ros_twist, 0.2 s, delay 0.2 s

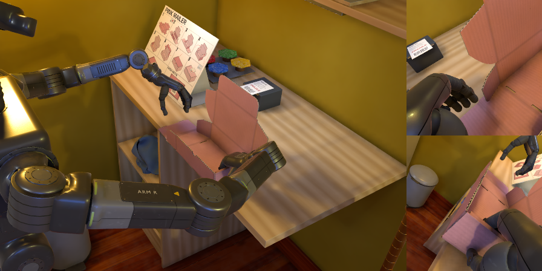R 571 -93 919, 0 14 -99, -3 99 14, 2, tips 18 49 118, 21 67 124, 3 66 125, -13 67 121, -28 84 110. L 584 255 985, -6 -35 -93, -94 33 -6, 60, tips 15 -9 124, 21 -84 126, 4 -84 125, -12 -85 122, -28 -87 110. Base. Camera -66 -849 1797, 47 67 -58, 83 -55 4

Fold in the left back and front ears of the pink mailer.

right_twist: {linear: {x: -0.015, y: -0.002, z: 0.010}, angular: {x: -0.01, y: 0.00, z: 0.08}}
right_gripper: {position: 0.000}
right_thumb: {thumb_x: 0.000, thumb_y: 0.000, thumb_z: 0.000}
right_index: {index_x: 0.000, index_y: 0.000, index_z: 0.000}
right_middle: {middle_x: 0.000, middle_y: 0.000, middle_z: 0.000}
right_ring: {ring_x: 0.000, ring_y: 0.000, ring_z: 0.000}
right_little: {little_x: 0.000, little_y: 0.000, little_z: 0.000}
left_twist: {linear: {x: 0.003, y: 0.000, z: -0.002}, angular: {x: 0.00, y: 0.00, z: 0.00}}
left_gripper: {position: 0.060}
left_thumb: {thumb_x: 0.000, thumb_y: 0.000, thumb_z: 0.000}
left_index: {index_x: 0.000, index_y: 0.000, index_z: 0.000}
left_middle: {middle_x: 0.000, middle_y: 0.000, middle_z: 0.000}
left_ring: {ring_x: 0.000, ring_y: 0.000, ring_z: 0.000}
left_little: {little_x: 0.000, little_y: 0.000, little_z: 0.000}
cmd_vel: {linear: {x: 0.000, y: 0.000}, angular: {z: 0.00}}
